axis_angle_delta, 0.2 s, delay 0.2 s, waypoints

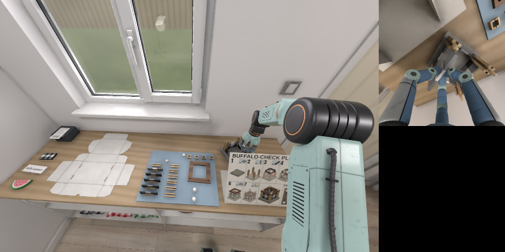R 545 -102 147, 1 1 -100, 89 46 2, 0, tips 0 -11 145, 3 5 145, -6 5 144. Base. Camera 54 215 790, 73 5 -69, 6 -100 0

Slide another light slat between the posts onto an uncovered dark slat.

position: 0.0 0.0 -2.0; rotation: -0.04 -0.17 -0.98 0.5; gripper: 4.9; thumb: 0.0 3.4 -2.9; index: -3.6 -2.4 -4.6; middle: 3.7 -2.2 -4.2
base: 0.0 0.0 0.0
